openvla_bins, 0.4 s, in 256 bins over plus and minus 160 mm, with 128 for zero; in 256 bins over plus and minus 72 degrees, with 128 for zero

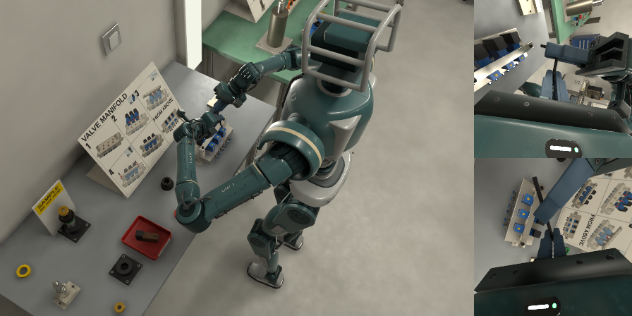R -82 -174 1584, -61 56 57, -76 -20 -62, 5. L -65 -141 1551, 49 -30 81, 60 -56 -57, 5. Base. Camera 1419, 7 -54 -84

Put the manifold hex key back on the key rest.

128 128 128 128 128 128 55 128 128 128 128 128 128 0 128 128 128
